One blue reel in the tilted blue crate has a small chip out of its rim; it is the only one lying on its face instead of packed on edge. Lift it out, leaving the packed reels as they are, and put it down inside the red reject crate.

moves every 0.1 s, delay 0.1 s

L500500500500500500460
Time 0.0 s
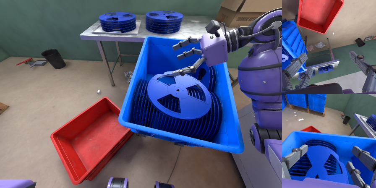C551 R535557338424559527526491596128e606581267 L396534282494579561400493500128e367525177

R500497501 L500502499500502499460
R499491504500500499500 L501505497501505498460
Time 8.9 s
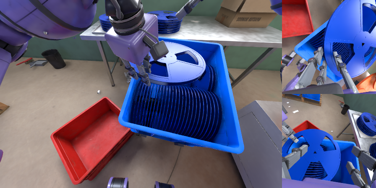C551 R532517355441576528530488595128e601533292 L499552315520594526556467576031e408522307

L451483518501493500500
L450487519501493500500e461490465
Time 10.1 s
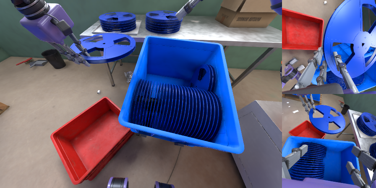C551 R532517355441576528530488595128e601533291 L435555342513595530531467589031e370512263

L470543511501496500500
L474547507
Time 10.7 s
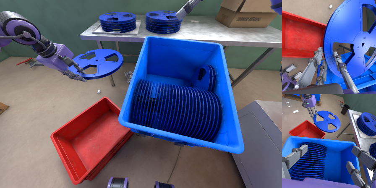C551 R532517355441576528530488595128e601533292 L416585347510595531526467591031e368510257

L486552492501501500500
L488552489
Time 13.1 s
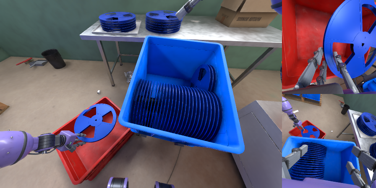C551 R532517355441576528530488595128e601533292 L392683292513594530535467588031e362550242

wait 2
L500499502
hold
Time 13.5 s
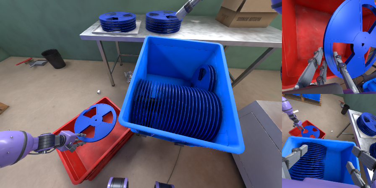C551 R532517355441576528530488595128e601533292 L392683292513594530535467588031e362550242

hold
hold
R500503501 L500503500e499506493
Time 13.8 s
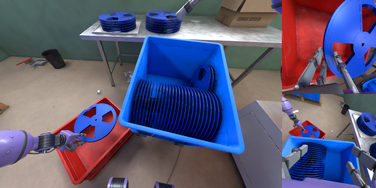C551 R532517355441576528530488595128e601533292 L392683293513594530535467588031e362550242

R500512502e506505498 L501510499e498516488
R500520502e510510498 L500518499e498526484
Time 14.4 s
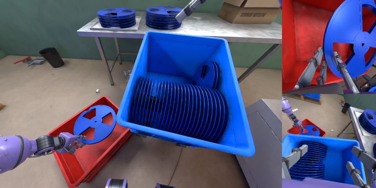C551 R532518353441576528531488595128e605530288 L392684289513595530535468588031e361553233

R500501498e502503501 Le499513484
R500498499
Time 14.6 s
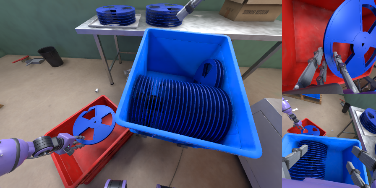C551 R532516350441576528530488595128e606529287 L391682288513595530535468588031e360554228

L500499500
hold
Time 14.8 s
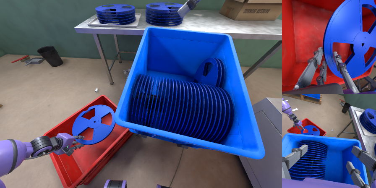C551 R532514350441576528530488595128e606527287 L391681288513595530535467588031e360554226

hold
L498511495502499500500
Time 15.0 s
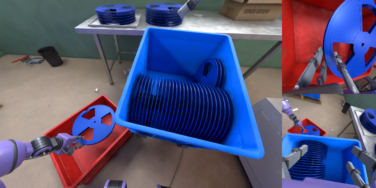C551 R532515350441576528530488595128e606528287 L391681288513594530535467588031e360554226

L495524489
L496538490502499501500
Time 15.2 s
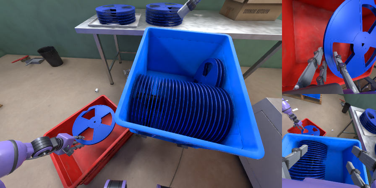C551 R532515350441576528530489595128e606528287 L391683287513594530535467588031e361556225

L498546494
L499550497501499501500
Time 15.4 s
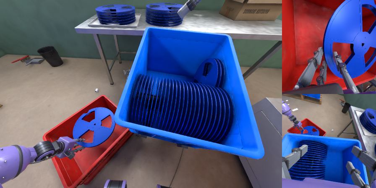C551 R532515350441576528530488595128e606528287 L390689285512594531535466588031e363563222

L499551499
L500551499
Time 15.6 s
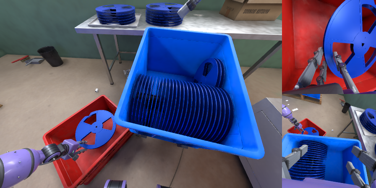C551 R532515350441576528530488595128e606528287 L390700284511594531535467588031e367573223

L501549499
L501546499
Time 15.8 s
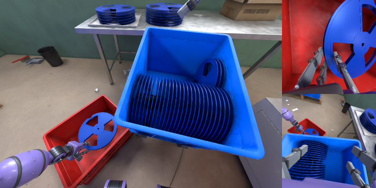C551 R532515350441576528530488595128e606528287 L390714284511594531534467588031e372581226

L500541499
L499533500
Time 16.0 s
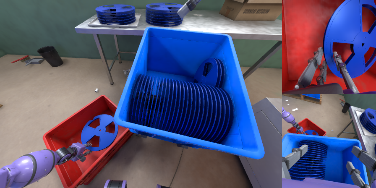C551 R532515350441576528530488595128e606528287 L390725283511594532534466588031e378589232

L499526501
L499519501
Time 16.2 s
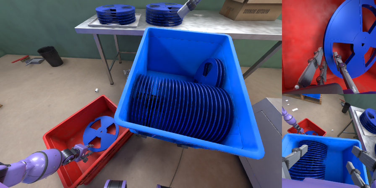C551 R532515350441576528530488595128e606528287 L390733283511594532534466588031e383594239

L499513501
L499506501
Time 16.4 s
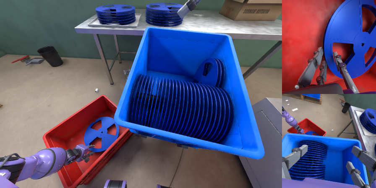C551 R532515350441576528530488595128e606528287 L390737283511594532534466588031e388597244

hold
hold
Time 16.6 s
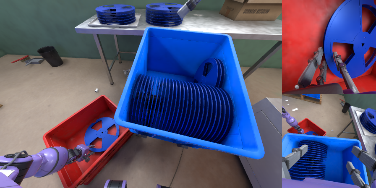C551 R532515350441576528530488595128e606528287 L390739284511594531534467588031e391599246

hold
hold
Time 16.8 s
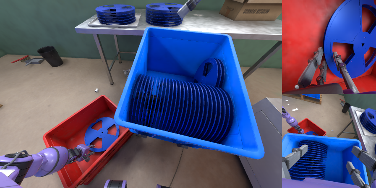C551 R532515350441576528530489595128e606528287 L390739284510594531534467588031e391599246

hold
L499500499
hold
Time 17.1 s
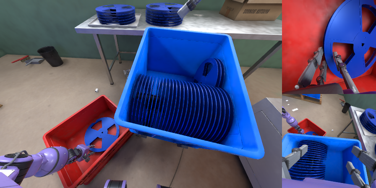C551 R532515350441576528530489595128e606528287 L390739284510594531534467588031e391599246

hold
hold
L500501500
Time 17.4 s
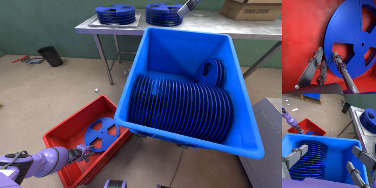C551 R532515350441576528530489595128e606528287 L389739283510594531534467588031e391599246

L500503500
L500504499
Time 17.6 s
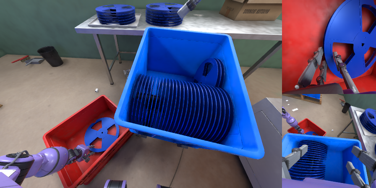C551 R532515350441576528530489595128e606528287 L390740283511594531534467588031e391599246

L499505500
L500505500501500500500
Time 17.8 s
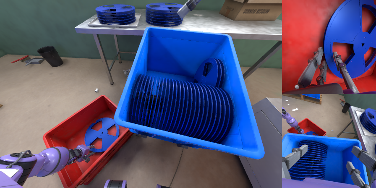C551 R532515350441576528530489595128e606528287 L389741283511594531534467588031e392600246

L500505501
L499505500
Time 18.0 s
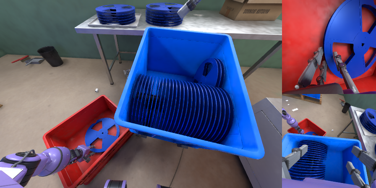C551 R532515350441576528530489595128e606528287 L390742283510594531534467588031e394602247

L500499501
hold
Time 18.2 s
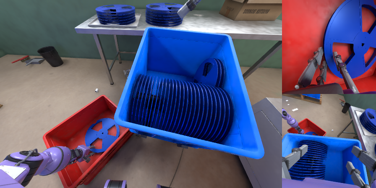C551 R532515350441576528530488595128e606528287 L389742283511595531534467588031e395602248

hold
hold
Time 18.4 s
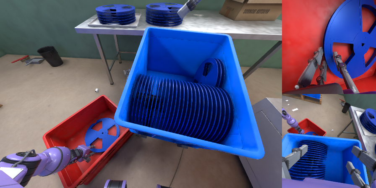C551 R532515350441576528530489595128e606528287 L390742283510595531535467588031e394602247

hold
hold
L499500500500500500527
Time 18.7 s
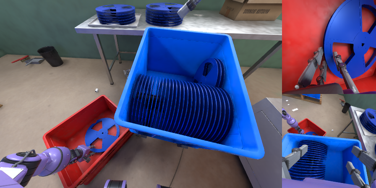C551 R532515350441576528530489595128e606528287 L390742283510594531534467588031e394602247

hold
L499500501
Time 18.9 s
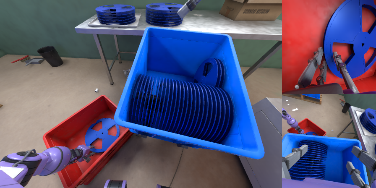C551 R532515350441576528530489595128e606528287 L390742283510595531534468588031e395602247

hold
hold
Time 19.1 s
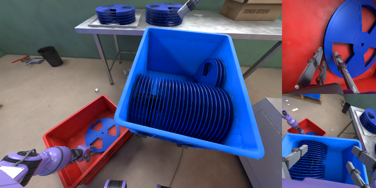C551 R532515350441576528530488595128e606528287 L390742284510595531534468588038e395602248

hold
L500500498
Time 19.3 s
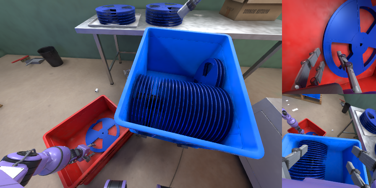C551 R532515350441576528530488595128e606528287 L389742284510594531534467588058e394602248

L500492497
L500483497
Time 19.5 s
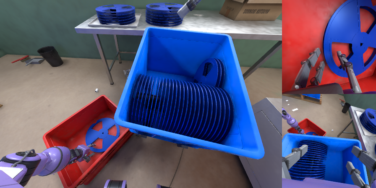C551 R532515350441576528530489595128e606528287 L390741283510595531534467588058e394601247

L500473498
L501464498
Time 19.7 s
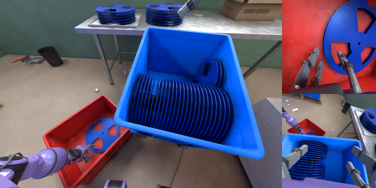C551 R532515350441576528530489595128e606528287 L389737283510595531534468588058e389598244

L500454499e466470457
L499446500e468465463
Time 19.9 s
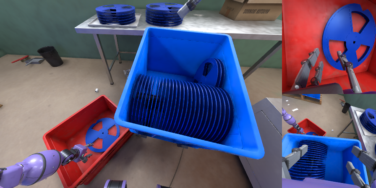C551 R532515350441576528530489595128e606528287 L389731282510595531534468588058e381593235

L499444501e472462470
L501445500
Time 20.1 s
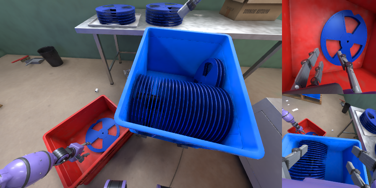C551 R532515350441576528530489595128e606528287 L389715282509595531535468588058e374585226

L502446500
L501447500
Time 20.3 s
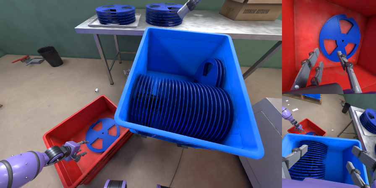C551 R532515350441576528530489595128e606528287 L389703282509595531535468588058e369576220

L501447499
L500448498
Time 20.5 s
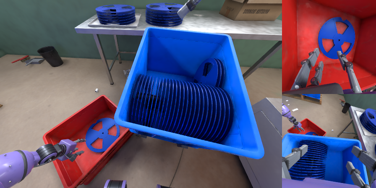C551 R532515350441576528530489595128e606528287 L389694282509595531535468588058e364567218

L500453498
L501461498
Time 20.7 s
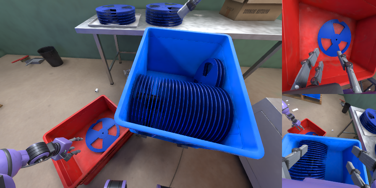C551 R532515350441576528530489595128e606528287 L388679282509595531535468588058e361557217

L501470497
L500479497
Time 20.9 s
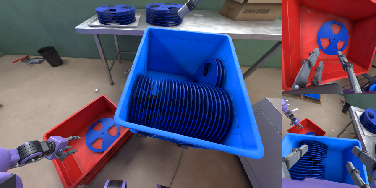C551 R532515350441576528530489595128e606528287 L389671282510595531535467588058e359548217

L499490498
hold
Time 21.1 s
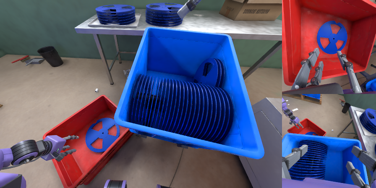C551 R532515350441576528530489595128e606528287 L389667281510594531535467588058e358543217

hold
hold
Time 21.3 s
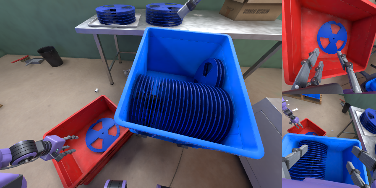C551 R532515350441576528530489595128e606528287 L389667281510595531535467588058e358542217

hold
hold
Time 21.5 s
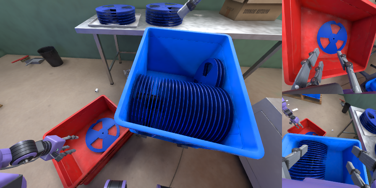C551 R532515350441576528530489595128e606528287 L389667281510594531535467588058e358542217

hold
hold
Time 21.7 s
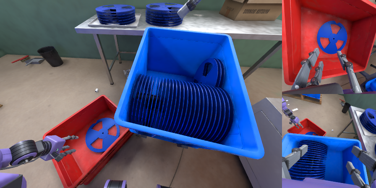C551 R532515350441576528530489595128e606528287 L389667281510594531534467588058e358542217

hold
hold
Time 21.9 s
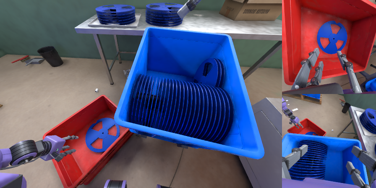C551 R532515350441576528530489595128e606528287 L389667281510594531534467588058e358542217

done
